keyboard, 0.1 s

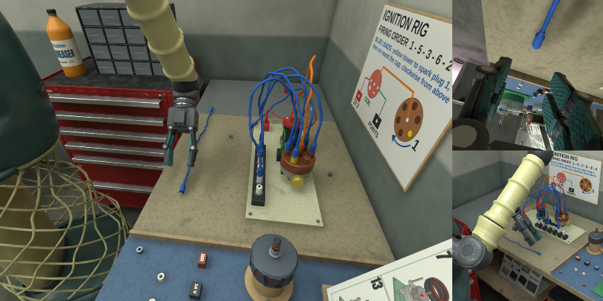R -134 422 505, -6 68 -73, 100 1 -7, 50. Base. Camera 520, -1 61 79, 100 1 0

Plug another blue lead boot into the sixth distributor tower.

> f2 s2
